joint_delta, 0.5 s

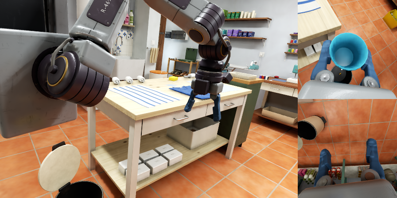R joints 154 -8 -47 114 -37 -47 -14, 327 -369 991, 0 0 -100, 0 -100 0, 72. L joints 62 80 123 137 43 4 94, 371 164 949, 53 -63 -57, -77 -64 1, 57. Torso joints 571. Base. Camera -152 -553 1168, 75 59 -30, 64 -76 9

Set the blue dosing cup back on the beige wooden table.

R500500501500500500501500 L501501501499500498499483 B541544494
